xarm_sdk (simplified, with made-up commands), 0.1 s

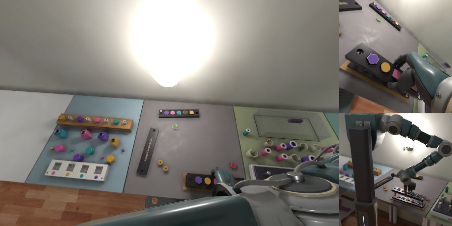R 151 -243 84, 0 0 -100, 97 -24 0, 50, tips 16 12 124, 24 77 126, 7 77 126, -10 43 56, -22 42 51. Base. Camera 118 -17 822, 52 -9 -85, -17 -99 0
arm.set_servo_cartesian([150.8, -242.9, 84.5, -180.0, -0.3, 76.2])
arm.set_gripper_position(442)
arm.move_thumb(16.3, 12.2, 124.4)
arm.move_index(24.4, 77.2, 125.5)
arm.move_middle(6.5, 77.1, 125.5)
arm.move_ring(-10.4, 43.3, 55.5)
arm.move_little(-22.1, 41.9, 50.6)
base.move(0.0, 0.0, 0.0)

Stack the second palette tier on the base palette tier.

arm.set_servo_cartesian([151.2, -242.8, 79.3, -180.0, -0.2, 76.2])
arm.set_gripper_position(312)
arm.move_thumb(18.6, 43.4, 117.7)
arm.move_index(22.6, 62.4, 123.3)
arm.move_middle(6.2, 61.2, 121.1)
arm.move_ring(-10.2, 42.8, 55.6)
arm.move_little(-21.7, 41.9, 50.5)
